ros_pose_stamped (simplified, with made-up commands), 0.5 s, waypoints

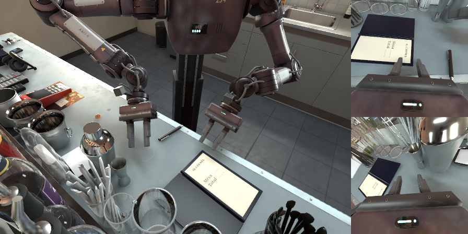R 477 -277 78, 81 -4 -58, -28 -90 -34, 42. L 479 -55 49, 48 -57 -67, -77 -64 -1, 38. Camera 875 -236 563, -71 12 -69, 14 99 3
right_pose: {position: {x: 0.4768, y: -0.2767, z: 0.0782}, orientation: {x: -0.864, y: 0.208, z: -0.450, w: 0.087}}
right_gripper: {position: 0.0417}
left_pose: {position: {x: 0.4787, y: -0.0546, z: 0.0487}, orientation: {x: 0.828, y: -0.388, z: 0.369, w: 0.169}}
left_gripper: {position: 0.0380}

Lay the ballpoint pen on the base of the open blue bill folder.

right_pose: {position: {x: 0.3573, y: -0.3769, z: 0.0638}, orientation: {x: -0.910, y: 0.023, z: -0.409, w: 0.067}}
left_pose: {position: {x: 0.3674, y: -0.1372, z: 0.0529}, orientation: {x: 0.817, y: -0.451, z: 0.317, w: 0.173}}
